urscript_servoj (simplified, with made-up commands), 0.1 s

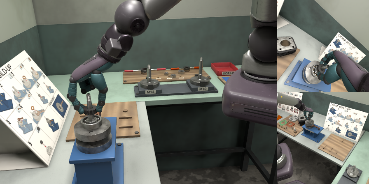R joints -84 30 -36 101 0 21 28, 393 430 212, 0 -1 -100, 88 48 -1, 27, tips 15 26 124, 24 68 125, 6 68 125, -10 42 56, -22 42 51. Torso joints 710. Base. Camera -17 837 491, 50 -77 -40, -84 -53 -4
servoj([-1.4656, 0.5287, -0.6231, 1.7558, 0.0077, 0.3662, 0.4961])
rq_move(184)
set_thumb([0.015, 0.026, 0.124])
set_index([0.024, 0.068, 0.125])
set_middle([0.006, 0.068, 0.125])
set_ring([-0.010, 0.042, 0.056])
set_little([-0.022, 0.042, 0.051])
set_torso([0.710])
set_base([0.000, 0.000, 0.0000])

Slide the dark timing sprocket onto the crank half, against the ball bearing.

servoj([-1.4634, 0.5353, -0.6199, 1.7579, 0.0101, 0.3578, 0.4975])
rq_move(220)
set_thumb([0.015, 0.027, 0.124])
set_index([0.024, 0.067, 0.125])
set_ring([-0.011, 0.042, 0.056])
